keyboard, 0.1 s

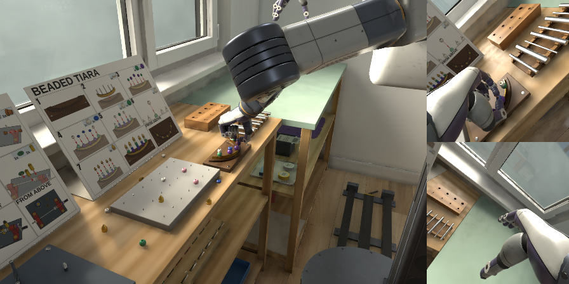R 280 119 1259, 0 100 0, -89 0 45, 96, tips 15 -12 123, 21 106 124, 4 106 125, -13 107 122, -28 104 102. L 69 433 887, 6 100 7, 74 0 -67, 2, tips 19 -33 106, 19 -57 108, 7 -44 65, -10 -42 57, -22 -41 53. Base. Camera 475, 0 44 90, 100 1 0

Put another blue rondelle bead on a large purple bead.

L> z8 thumb -1 0 -1 index -1 -3 0 middle 0 1 3 ring 0 0 4 little 0 1 2
